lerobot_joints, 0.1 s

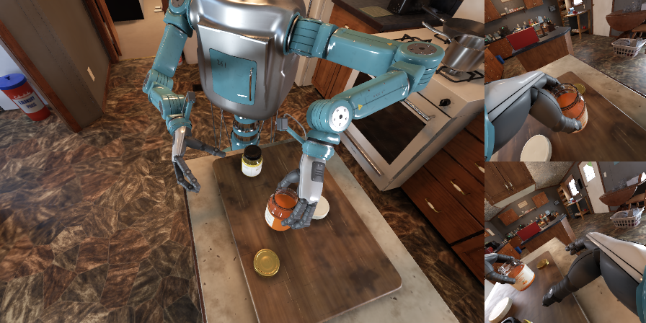R joints 56 3 -54 87 28 -39 91, 560 177 116, 0 94 -35, 100 0 0, 96, tips 15 -13 123, 21 106 124, 4 107 125. L joints 124 75 -119 111 60 -54 93, 559 383 111, 26 -33 -91, -79 -61 0, 63, tips 15 -8 125, 21 -86 126, 4 -86 125. Torso joints 286. Camera 818 404 576, -55 -28 -79, -48 88 2
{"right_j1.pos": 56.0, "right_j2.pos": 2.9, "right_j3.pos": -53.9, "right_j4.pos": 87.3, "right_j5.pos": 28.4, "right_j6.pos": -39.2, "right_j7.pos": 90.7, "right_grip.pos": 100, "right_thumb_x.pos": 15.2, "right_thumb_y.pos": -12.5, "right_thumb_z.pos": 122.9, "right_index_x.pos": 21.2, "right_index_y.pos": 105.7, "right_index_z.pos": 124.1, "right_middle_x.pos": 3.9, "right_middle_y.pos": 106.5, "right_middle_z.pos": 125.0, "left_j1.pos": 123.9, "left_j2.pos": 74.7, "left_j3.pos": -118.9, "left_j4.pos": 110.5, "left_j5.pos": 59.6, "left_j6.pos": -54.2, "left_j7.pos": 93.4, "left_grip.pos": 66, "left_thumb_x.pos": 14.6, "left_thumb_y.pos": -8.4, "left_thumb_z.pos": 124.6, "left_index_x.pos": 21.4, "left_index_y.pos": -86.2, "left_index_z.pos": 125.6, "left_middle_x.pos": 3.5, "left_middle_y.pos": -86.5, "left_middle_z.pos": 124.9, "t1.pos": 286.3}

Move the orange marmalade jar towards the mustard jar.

{"right_j1.pos": 56.0, "right_j2.pos": 3.0, "right_j3.pos": -53.9, "right_j4.pos": 87.4, "right_j5.pos": 28.4, "right_j6.pos": -39.2, "right_j7.pos": 90.7, "right_grip.pos": 100, "right_thumb_x.pos": 15.3, "right_thumb_y.pos": -12.7, "right_thumb_z.pos": 123.2, "right_index_x.pos": 21.2, "right_index_y.pos": 105.9, "right_index_z.pos": 124.6, "right_middle_x.pos": 4.0, "right_middle_y.pos": 106.7, "right_middle_z.pos": 124.9, "left_j1.pos": 122.0, "left_j2.pos": 70.7, "left_j3.pos": -116.9, "left_j4.pos": 112.8, "left_j5.pos": 61.4, "left_j6.pos": -52.4, "left_j7.pos": 91.9, "left_grip.pos": 50, "left_thumb_x.pos": 18.0, "left_thumb_y.pos": -45.4, "left_thumb_z.pos": 116.6, "left_index_x.pos": 20.5, "left_index_y.pos": -60.4, "left_index_z.pos": 121.7, "left_middle_x.pos": 4.1, "left_middle_y.pos": -73.6, "left_middle_z.pos": 123.0, "t1.pos": 286.4}
